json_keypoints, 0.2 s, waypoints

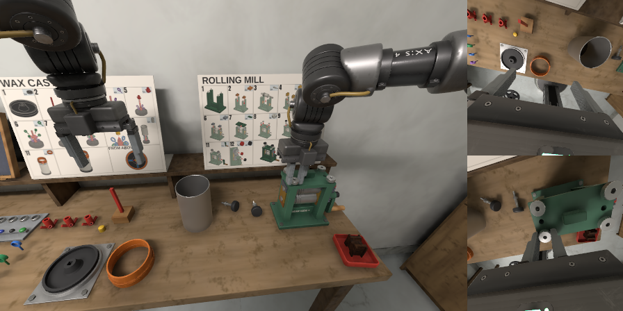R 508 -218 184, 0 0 -100, 0 -100 0, 23. L 486 227 293, 0 0 -100, 0 -100 0, 110. Base. Camera 140 -9 498, 85 -8 -52, -10 -100 0
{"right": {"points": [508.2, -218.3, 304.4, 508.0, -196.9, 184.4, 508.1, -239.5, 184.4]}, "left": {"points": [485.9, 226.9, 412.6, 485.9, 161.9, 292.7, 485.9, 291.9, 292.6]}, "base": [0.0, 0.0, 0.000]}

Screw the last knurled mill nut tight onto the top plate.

{"right": {"points": [508.5, -218.4, 305.5, 508.1, -191.5, 185.5, 508.4, -245.1, 185.5]}}
